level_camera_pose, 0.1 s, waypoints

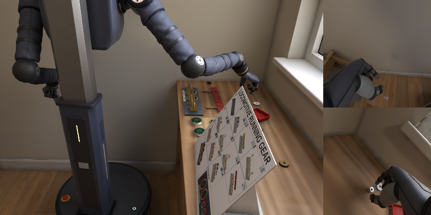R 446 601 1243, 1 100 0, 97 -1 25, 17, tips 15 25 125, 15 70 125, 6 44 74, -10 40 66, -22 39 60. L -590 712 1340, 0 100 0, 59 0 -81, 10, tips 15 -29 124, 15 -64 126, 6 -44 74, -10 -40 66, -22 -39 59. Base. Camera 1418, 0 49 87, 100 -1 0
R612650561501600500597499525017t500500500i500500500m500500500r500500500l500500500 L352678585500600500559500419010t500500500i500500500m500500500r500500500l500500500 B500500500

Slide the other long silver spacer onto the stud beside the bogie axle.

R613657561501600500597499525016t500501499m500500499 L352678585500600500558500419010i500500499m500500498
